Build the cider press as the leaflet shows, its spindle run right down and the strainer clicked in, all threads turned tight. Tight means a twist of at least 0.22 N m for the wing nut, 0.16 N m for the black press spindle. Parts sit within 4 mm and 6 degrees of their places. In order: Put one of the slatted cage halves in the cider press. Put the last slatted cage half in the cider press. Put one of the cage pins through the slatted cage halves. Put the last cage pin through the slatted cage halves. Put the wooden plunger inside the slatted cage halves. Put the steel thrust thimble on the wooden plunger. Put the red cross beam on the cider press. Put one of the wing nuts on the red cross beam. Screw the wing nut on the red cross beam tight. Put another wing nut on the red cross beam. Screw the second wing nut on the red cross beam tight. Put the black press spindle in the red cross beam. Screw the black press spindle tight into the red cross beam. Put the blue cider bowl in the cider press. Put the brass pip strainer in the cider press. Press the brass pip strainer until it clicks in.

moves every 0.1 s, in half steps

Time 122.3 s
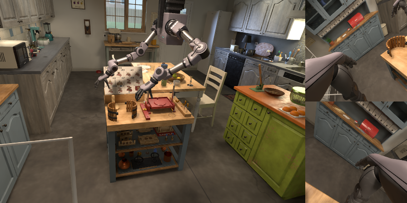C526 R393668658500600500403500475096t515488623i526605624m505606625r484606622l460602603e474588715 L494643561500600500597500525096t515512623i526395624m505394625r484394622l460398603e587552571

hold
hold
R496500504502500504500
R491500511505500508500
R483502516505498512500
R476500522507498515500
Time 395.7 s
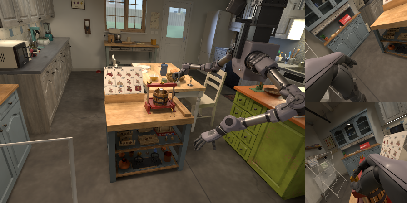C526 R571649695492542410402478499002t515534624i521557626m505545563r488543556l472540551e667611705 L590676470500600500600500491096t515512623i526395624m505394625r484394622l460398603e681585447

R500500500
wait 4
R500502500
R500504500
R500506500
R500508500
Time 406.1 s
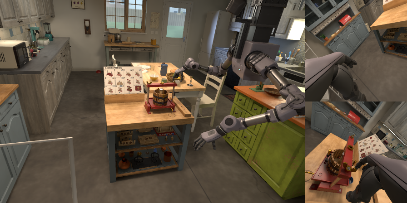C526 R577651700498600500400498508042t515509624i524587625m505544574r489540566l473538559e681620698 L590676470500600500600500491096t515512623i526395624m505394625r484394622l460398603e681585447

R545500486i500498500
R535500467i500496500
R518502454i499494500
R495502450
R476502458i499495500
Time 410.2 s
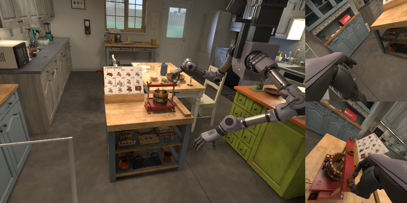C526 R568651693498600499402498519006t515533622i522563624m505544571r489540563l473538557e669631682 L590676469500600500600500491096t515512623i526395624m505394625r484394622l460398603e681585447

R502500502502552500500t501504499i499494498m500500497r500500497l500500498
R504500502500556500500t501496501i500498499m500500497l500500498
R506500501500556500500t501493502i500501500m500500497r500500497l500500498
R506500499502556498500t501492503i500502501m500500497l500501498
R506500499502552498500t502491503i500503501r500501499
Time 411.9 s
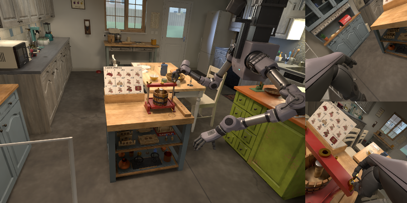C526 R567651693498600501450498587001t508537621i522562625m505544572r489540564l473538557e653638654 L590676470500600500600500491096t515512623i526395624m505394625r484394622l460398603e681585447

R508502501500500498500l500500501
R508502501502492498500
R508500501502478500500
R508498501500464500500
R508488499500460498500
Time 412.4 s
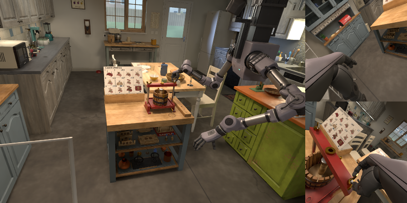C526 R568651693498600501433498574007t513532623i522565625m505544572r489540564l473538558e657639658 L590676470500600500600500491096t515512623i526395624m505394625r484394622l460398603e681585447

R506474499502464500500
R502462502500478500500i500501500
R500458502500488500500
R498468500t500498500i500502500m500500502r500500502l500500501
R500484498t500499500
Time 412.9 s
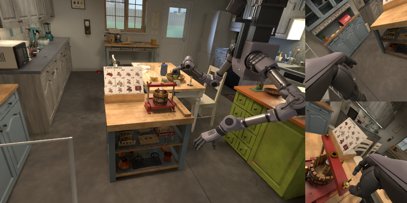C526 R568642693498600501423498563017t515524624i522568626m505544573r489540565l473538559e657637665 L590676470500600500600500491096t515512623i526395624m505394625r484394622l460398603e681585447

Ri500501500
R500498500
hold
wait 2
Rt500496501i500505501m500500504
Rt500485502i502517502m500503521
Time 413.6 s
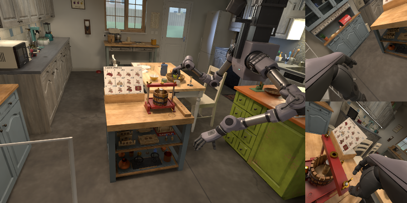C526 R568642693498600501423498564022t515522625i523572626m505544577r489540566l473538559e657637665 L590676470500600500600500491096t515512623i526395624m505394625r484394622l460398603e681585447

Rt500473501i502525501m500524542
Rt500471498i503529497m500548543
Rt501480497m500556526
Rt500490498
Rt500496498m500518500
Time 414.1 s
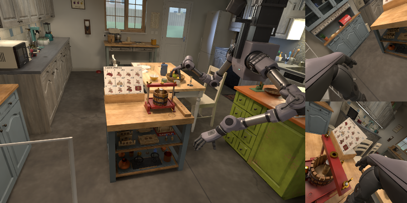C526 R568642693498600501423498564096t515489623i526605624m505603626r489540566l473538559e657637665 L590676470500600500600500491096t515512623i526395624m505394625r484394622l460398603e681585447

Rt500498499i500501500
hold
hold
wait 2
R499506508502502498500t500509502i499494501m500496500
R500514518504502496500t500513502i499491501m500493500
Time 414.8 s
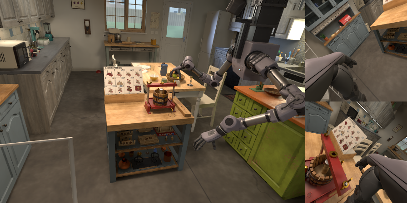C526 R568643694499600502423498564095t515493624i526601625m505604625r489540566l473538559e657637665 L590676470500600500600500491096t515512623i526395624m505394625r484394622l460398603e681585447

R498530538507506489500t500514501i499489500m500490500
R499546558511510485500t500512500i499490500m500490500
R499558572511516485500t500510500i499490500m500490500
R503568580509520485500t500510500i499490500m500490500
R508574582507524489500t500508500i499490500m500489500
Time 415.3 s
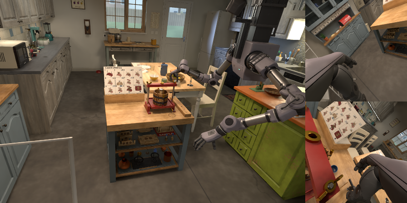C526 R569657712513599508432503573059t515512624i524584625m505587625r489540566l473538559e655634670 L590676470500600500600500491096t515512623i526395624m505394625r484394622l460398603e681585447

R511574577504528498500i500495500m500489500
R517580577500532504500t500503500i500495500m500495500
R521580576499534508500t500503500i500496500m500495500
R523580574497534510500t500501500i500499500m500499500
R525580572497534514500t500507499i500497499m500495499r500500499l500500499
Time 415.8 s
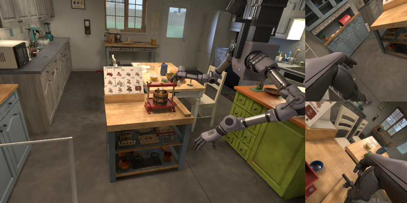C526 R574678731510599503456501590047t515516624i523578625m505578625r489540566l473538559e656632677 L590676470500600500600500491096t515512623i526395624m505394625r484394622l460398603e681585447

R526572564497530514500t500501500i500499500m500498500r500499500l500499500
R527566556497526514500t500505500i500496500m500497500r500500499
R520548542497518512500t500498500i500500501m500500501r500500501l500500501
R515532527499512508500
R507518515500508504500i500501500m500501500
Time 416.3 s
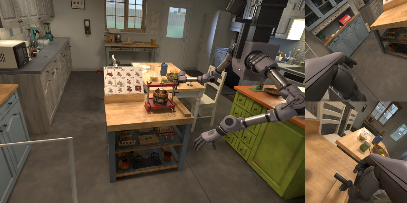C526 R579691743501600500473500596043t515518624i523576626m505576626r489540566l473538560e657630680 L590676470500600500600500491096t515512623i526395624m505394625r484394622l460398603e681585447

R505510508500504502500
R502504504500502502500
hold
hold
hold
hold
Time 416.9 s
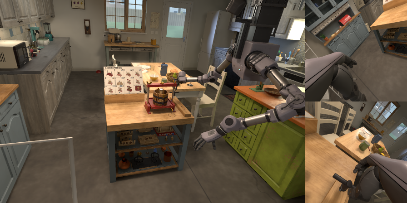C526 R579692744500600500475500597044t515517624i523576625m505576625r489540566l473538560e657630680 L590676470500600500600500491096t515512623i526395624m505394625r484394622l460398603e681585447

R500506500
R500512498
R500522496500498500500
R500530496
R500534498
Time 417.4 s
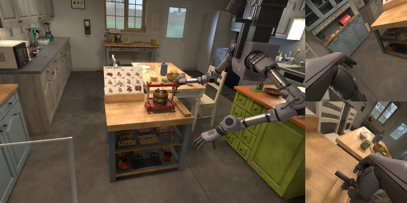C526 R579697743500600500474500596044t515517624i523576625m505576625r489540566l473538560e656630679 L590676470500600500600500491096t515512623i526395624m505394625r484394622l460398603e681585447

R500532498
R500524500
R500514500
R498508500
R500504500
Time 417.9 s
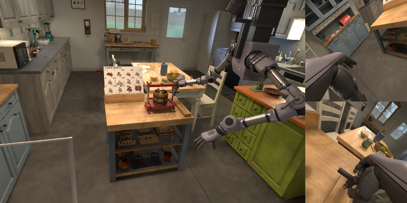C526 R579702743500600500474500596044t515517624i523576625m505576625r489540566l473538560e653630677 L590676470500600500600500491096t515512623i526395624m505394625r484394622l460398603e681585447

hold
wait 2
Rt500503500i500497500m500497500
Rt500505500i500495500m500495500
Ri500495500m500495500
Rt500504500i500495500m500495500
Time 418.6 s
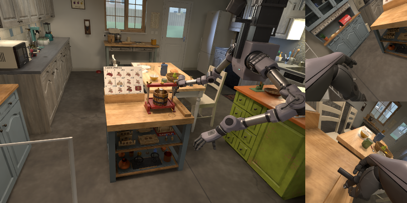C526 R579702743500600500474500596035t515521624i523572625m505572625r489540566l473538560e653630677 L590676470500600500600500491096t515512623i526395624m505394625r484394622l460398603e681585447

Rt500503500i500495500m500495500
Rt500503500i500495500m500495500
Rt500503500i500495500m500495500
Rt500504500i500495500m500495500
Ri500495500m500495500
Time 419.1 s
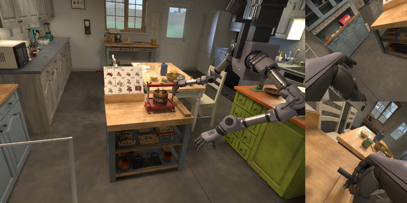C526 R579702743500600500474500596023t515526624i522564625m505564625r489540566l473538560e653630677 L590676470500600500600500491096t515512623i526395624m505394625r484394622l460398603e681585447

Rt500504500i500495500m500495500
Rt500504500i499495500m500495500
Rt500499500i499494500m500495500
Rt501510498i500495498m500495498r500500499l500500499
Rt503531488i499486494m500487493r500500497l500500498
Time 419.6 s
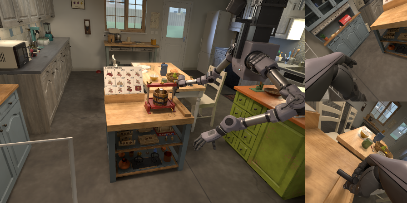C526 R579701743500600500474500596016t515527625i521558626m505558626r489540566l473538560e653630677 L590676470500600500600500491096t515512623i526395624m505394625r484394622l460398603e681585447

Rt506548474i498479489m500480487l500500497
Rt507550470i498475487m500477485r500500497
R500496500i498473486m500474484r500500497l500500498
R500488500r500500497l500500498
R500472500r500500497l500500498
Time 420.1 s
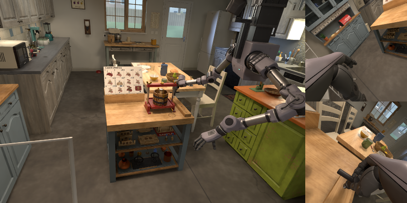C526 R579701743500600500474500596012t514531624i521558625m505559626r489540561l473538556e653630677 L590676470500600500600500491096t515512623i526395624m505394625r484394622l460398603e681585447

R498452500t509548470r500500497l500500498
R494434497498498498500
R491420491498494496500m500473483r500501498l500501498
R480414480493484495500
R467412467491474491500
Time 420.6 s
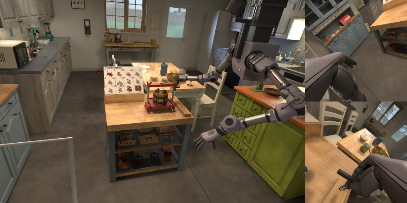C526 R578684740502600499469502595012t514532623i521558625m505559626r488541558l473538553e658629682 L590676469500600500600500491096t515512623i526395624m505394625r484394622l460398603e681585447

R453416452487464489500r500501499l500501498
R444418441485454487500
R442422435487446489500
R442424433487442491500t510548470r500501499l500501499
R443424429487440493500
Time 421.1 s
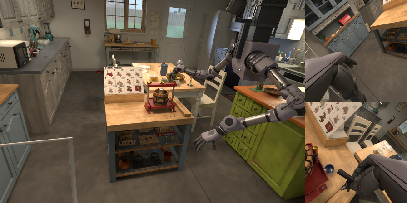C526 R565664725514599491434516573012t514532623i521558625m505559626r488542556l472540551e650626682 L590676470500600500600500491096t515512623i526395624m505394625r484394622l460398603e681585447

R443420429490436497500
R443420429492432499500
R447422431494432503500
R449420428497432506500
R449416428501428510500
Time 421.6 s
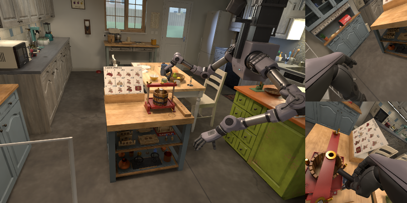C526 R551643706518598496404519521012t515532624i521558625m505559625r488543556l472540550e636621679 L590676470500600500600500491096t515512623i526395624m505394625r484394622l460398603e681585447

R451420430501428514500
R451422428501428516500
R455430430498434518500
R460444433494446517500
R469462447493458513500
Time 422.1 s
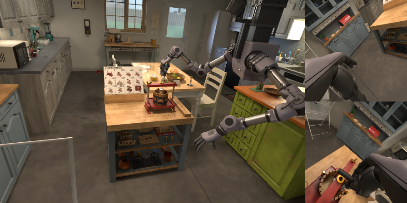C526 R539625688504600504408505462012t515532624i521558625m505559625r488543556l472540550e625614675 L590676470500600500600500491096t515512623i526395624m505394625r484394622l460398603e681585447

R478486462493472507500
R490502479494486503500
R495508492
R498508498498500500500
R500506500
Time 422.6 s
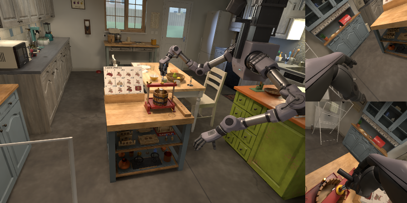C526 R535624683500600500414500450012t515532624i521558625m505559625r488543556l472540550e622613673 L590676470500600500600500491096t515512623i526395624m505394625r484394622l460398603e681585447

hold
hold
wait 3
R500500500500500502500
R500504500
R500506500502500502500
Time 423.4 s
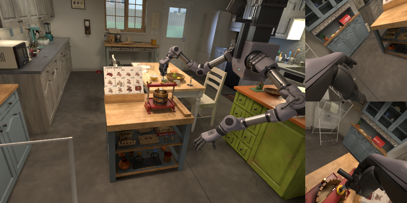C526 R536626682500600500413500450012t515532624i521558625m505559625r488543556l472540550e623614674 L590676470500600500600500491096t515512623i526395624m505394625r484394622l460398603e681585447

R500506500
R500504500502500502500
R500502500
hold
hold
hold
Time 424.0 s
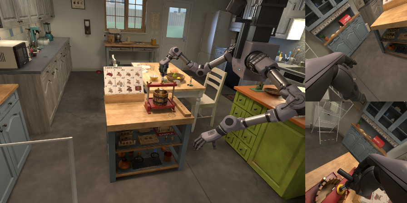C526 R536627683499600501413499450012t515532624i521558625m505559625r488543556l472540550e624614673 L590676470500600500600500491096t515512623i526395624m505394625r484394622l460398603e681585447

hold
R500500500t510548471m500472482
hold
R500504500
R498506498
R498510498
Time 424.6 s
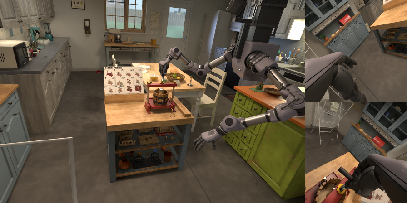C526 R536628682499600501413499450012t518531624i521558625m505558625r488543556l472540550e624615673 L590676470500600500600500491096t515512623i526395624m505394625r484394622l460398603e681585447

R500510500
R500512500
R500510500
R500508500
R500508500t505548471m500474483
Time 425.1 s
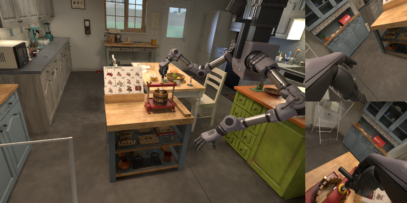C526 R536631682499600501413499450012t518531624i521558625m505558625r488543556l472540550e625616673 L590676470500600500600500491096t515512623i526395624m505394625r484394622l460398603e681585447

hold
R500502500
hold
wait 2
R498498500
R498500502
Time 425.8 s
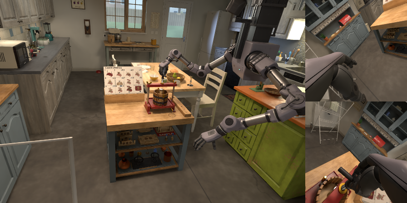C526 R536632682499600501413499450012t517531624i521558625m505558625r488543556l472540550e626616672 L590676470500600500600500491096t515512623i526395624m505394625r484394622l460398603e681585447

R498502502498502500500
R498504504496504498500
R498506502498512498500
R498504502500522500500
R500502500500536500500
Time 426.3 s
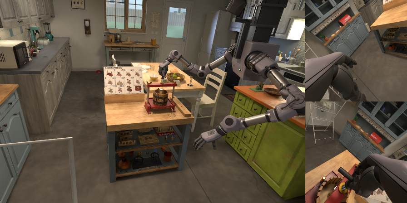C526 R535634683499600500408499461012t517531624i521558625m505558625r488543556l472540550e626617672 L590676469500600500600500491096t515512623i526395624m505394625r484394622l460398603e681585447

R498500502500546500500t505548471m500473482
R498500502500548500500
R498500502500548500500
R498500502500542500500
R498500502500532500500
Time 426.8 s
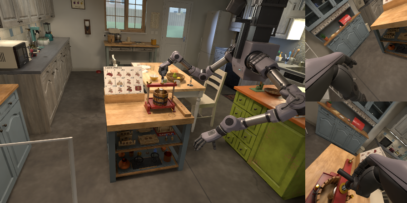C526 R535634683499600500400499500012t514531624i521558625m505559625r488543556l472540550e628622664 L590676469500600500600500491096t515512623i526395624m505394625r484394622l460398603e681585447

R498500502502520500500
R498500502502512500500
hold
R498500504500502500500
hold
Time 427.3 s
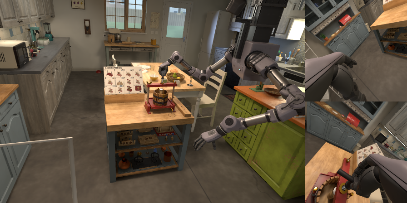C526 R535634683499600500400499509012t514531624i521557625m505559625r488543556l472540550e628623661 L590676469500600500600500491096t515512623i526395624m505394625r484394622l460398603e681585447

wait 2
R498502502t503526491i499489496m500488494
Rt499500500i500499500m500499500
Rt500499500i500501500m500501500
hold
Rt500501499i500501499m500501499
Ri500501500m500501500
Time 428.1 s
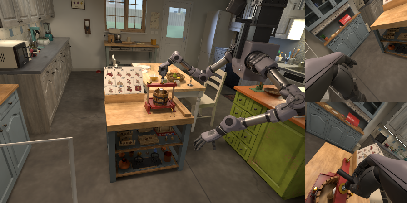C526 R535634683499600500400499509018t514528624i522560625m505560625r488543556l472540550e628623661 L590676470500600500600500491096t515512623i526395624m505394625r484394622l460398603e681585447

Rt500498499i500505500m500505500
Rt500495500i501507500m500508500r500498505l500499504
Rt500491500i501511500m500510500r500499505l500499505
Rt501491501i501511500m500510500r500499505l500499505
Rt501491501i501511500m500510500r500499505l500499504
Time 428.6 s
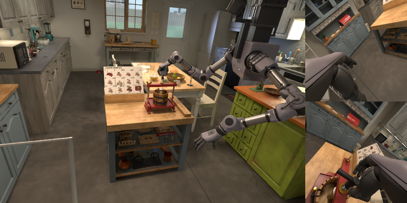C526 R535634683499600500400499509040t515518624i523573625m505573625r489541561l473539556e628623661 L590676470500600500600500491096t515512623i526395624m505394625r484394622l460398603e681585447

Rt500491500i501511500m500511500r500499505l500499504
Rt500490500i501511500m500511500l500499503
Rt500490500i501511500m500511500
Rt500489500i501511500m500511500
Rt500489500i501510500m500511500
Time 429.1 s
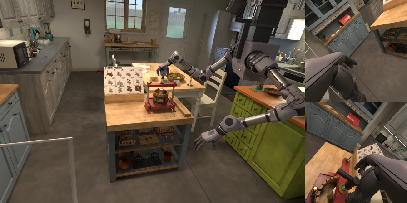C526 R535634683499600500400499509074t515503624i525591625m505591626r489540566l473538559e628623661 L590676470500600500600500491096t515512623i526395624m505394625r484394622l460398603e681585447

Rt500489500i501510500m500511500
Rt500490500i501510500m500510500
Rt500491499m500510500
hold
Ri500503499
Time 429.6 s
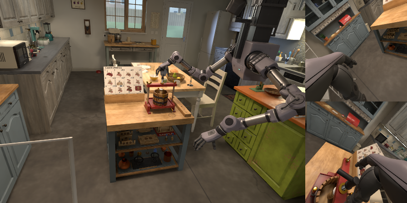C526 R535634683499600500400499509096t515489623i526603625m505606626r489540566l473538559e628623661 L590676470500600500600500491096t515512623i526395624m505394625r484394622l460398603e681585447

R511502509
R528506525500500498500
R544508538
R554506545
R565504534
